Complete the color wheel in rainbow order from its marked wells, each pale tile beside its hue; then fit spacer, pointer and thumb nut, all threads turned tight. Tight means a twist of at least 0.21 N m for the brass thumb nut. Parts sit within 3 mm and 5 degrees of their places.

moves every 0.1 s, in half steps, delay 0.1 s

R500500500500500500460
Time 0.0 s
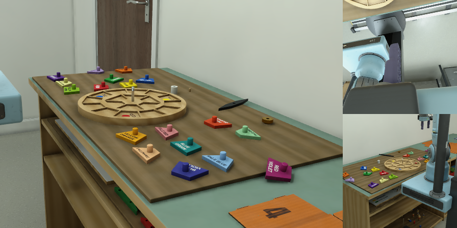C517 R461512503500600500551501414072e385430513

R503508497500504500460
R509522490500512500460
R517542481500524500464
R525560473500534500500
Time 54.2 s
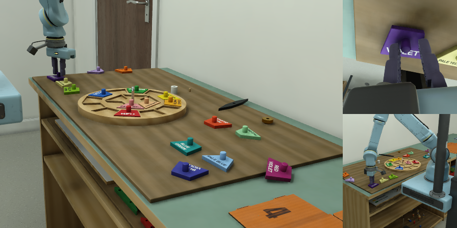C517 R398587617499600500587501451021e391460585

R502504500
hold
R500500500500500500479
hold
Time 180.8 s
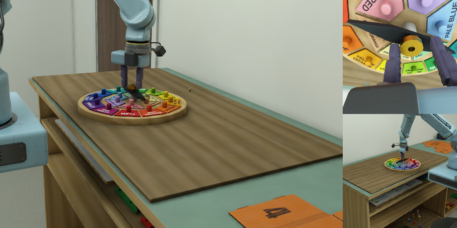C517 R478575537500600501408500540038e422465528

R508500510500412498500
R505498515500390498500
R500498518498384500500
R496500519498380500500
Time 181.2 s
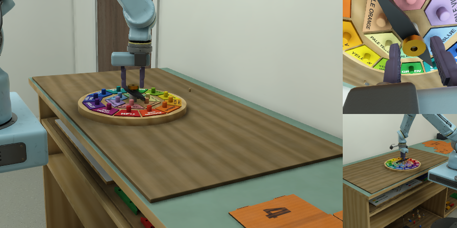C517 R479575539500600501403501477038e427462524

R490500516500380498500
R487500513500380498500
R483500511498380500500
R482500506498380500500
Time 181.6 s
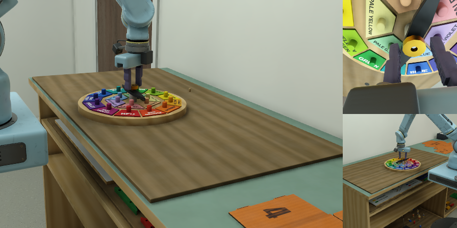C517 R476575543500600501468501405038e435458516

R481498502498382500500
R480500497498382500500
R481502494500380498500
R484500488500382498500
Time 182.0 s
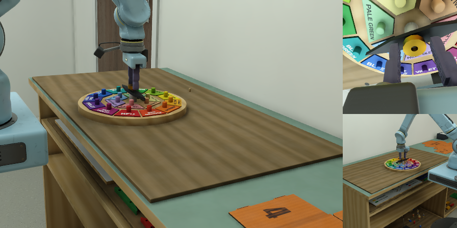C517 R472575543500600500544500410038e439456511

R487500487498380500500
R489500483498380500500
R494500480500380500500
R499500479500382500500
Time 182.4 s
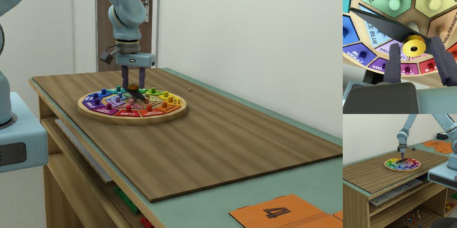C517 R470575539500600501599500490038e447454501

R502500482498382498500
R506500483498382498500
R510500484498382500500
R516502485498384500500
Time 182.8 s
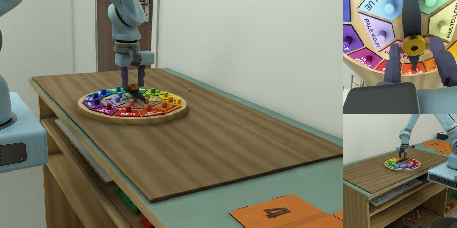C517 R471575535500600500570499571038e455454494

R517502489500384500500
R516500493500386500500
R519500498500388500500
R518500502498390500500
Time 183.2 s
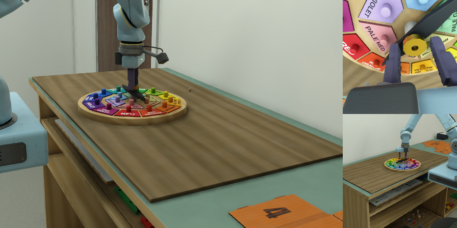C517 R475575534500600501492499600038e464457486

R518502504498392500500
R515502507500392500500e554536461
R512500509500406500500e555538459
R508500510500428500496e534528477
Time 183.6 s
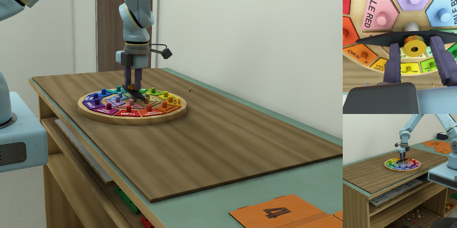C517 R478575535500600501425499566038e474464478

R500500510500454498500e513514495
R497500505500482500463
R498500502
hold
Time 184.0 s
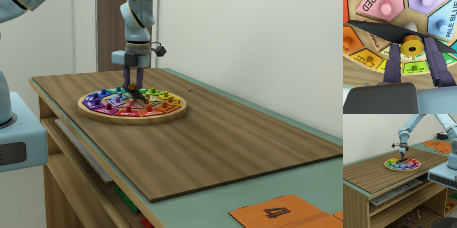C517 R477575537500600501412499548029e476466478

hold
hold
R501500496500520500500
R499500494500544500500
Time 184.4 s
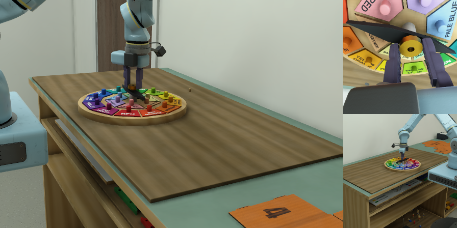C517 R477575537500600501415499553028e476465478

R494500492500572500500e463472528
R492500492500596500500e443460544
R489500493500608500500e448466539
R489500495502610500500e458476531
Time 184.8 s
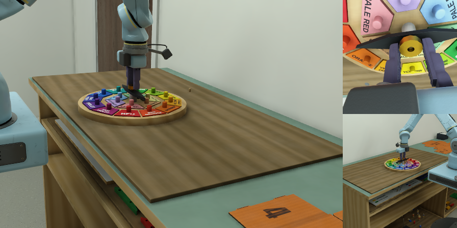C517 R475575535500600501464499593028e467459485

R488500497502612500500
R487500501502612500500
R487500503502614500500
R488500508502616500500
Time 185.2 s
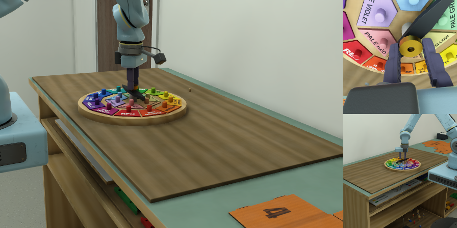C517 R473575535501600500545499589028e459456492

R490498510502620500500
R493498513502622500500
R497498514502620500500
R499498514502620500500
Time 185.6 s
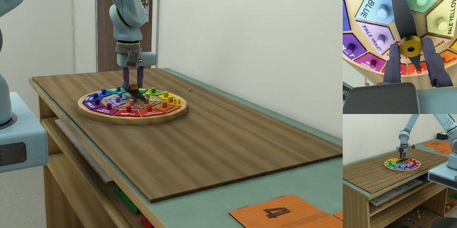C517 R471575537500600500595500531028e453455497

R503498515502618500500
R507498514502618500500
R509498512502618500500
R512498511502620500500
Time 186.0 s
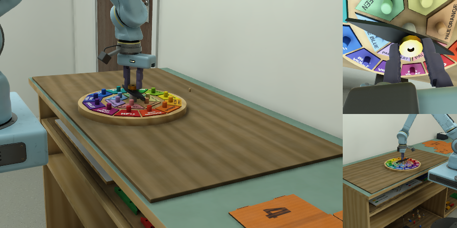C517 R471575541500600501577500436028e444455506

R515498507500620500500
R515498506502618502500
R516498502502618502500
R517498498502620500500
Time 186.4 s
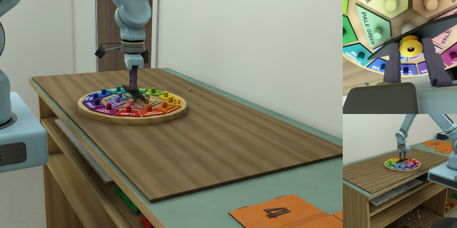C517 R474575542500600501498501400028e438456512

R515498495500620500500
R514498493500618502500
R511498488502618502500
R509498488502618500500
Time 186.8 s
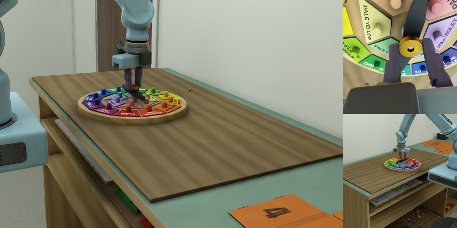C517 R477575541500600501428501431028e434458517

R506498485500620500500
R504500484500618502500e458522540
R499498485500612502500e464520533
R498498489500590500500e475512521
